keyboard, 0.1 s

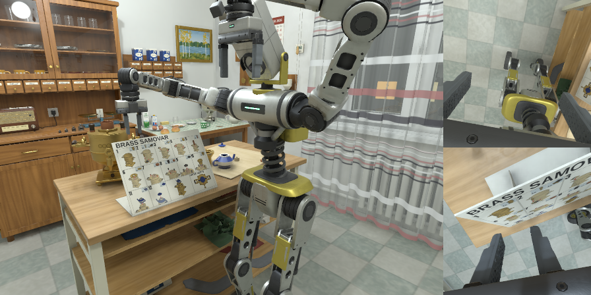R -350 212 1019, 0 100 0, 87 0 50, 34. L 44 -4 688, 0 100 0, -62 0 79, 110. Base. Camera 524, 0 27 96, 100 1 0

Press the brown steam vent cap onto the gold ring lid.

B -6 0 0.0
